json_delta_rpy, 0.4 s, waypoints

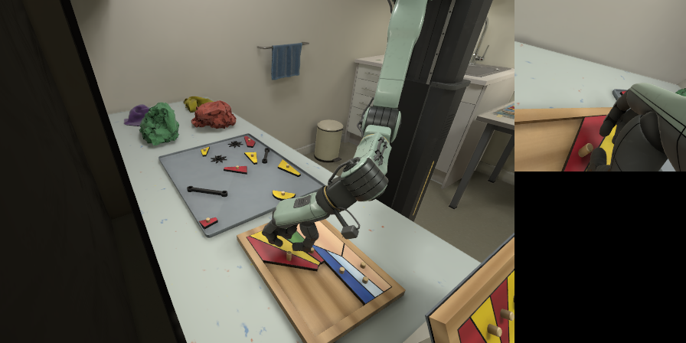R 638 182 50, 4 -8 -100, 67 -74 8, 10, tips 22 36 128, 23 77 131, 8 52 88, -13 48 78. Base. Camera 940 547 566, -44 -73 -53, -85 52 -2

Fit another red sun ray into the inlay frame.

{"arm": {"position": {"x": -56.6, "y": -138.6, "z": 9.9}, "rotation": {"roll": 1.2, "pitch": 0.3, "yaw": 17.2}, "thumb": {"thumb_x": 0.1, "thumb_y": 0.0, "thumb_z": 0.0}, "index": {"index_x": 0.0, "index_y": 0.1, "index_z": -0.5}, "middle": {"middle_x": -0.2, "middle_y": 0.4, "middle_z": 0.4}, "ring": {"ring_x": 0.1, "ring_y": 0.0, "ring_z": 1.3}}, "base": {"forward": 0.1, "left": 0.0, "turn_left": 0.0}}
